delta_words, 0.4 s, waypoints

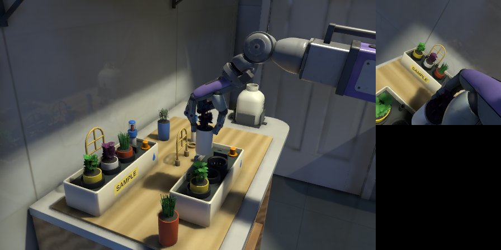R 48 321 706, -3 100 -8, -96 -1 28, 36, tips 15 17 122, 24 68 123, 6 69 122, -8 28 64, -17 31 56. Camera 519, 1 41 91, 100 -3 0

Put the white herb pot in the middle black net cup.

R right 20 down 32 near 28 ccw 2 close 15t502516497i499492498m500494499r500500500l501500501
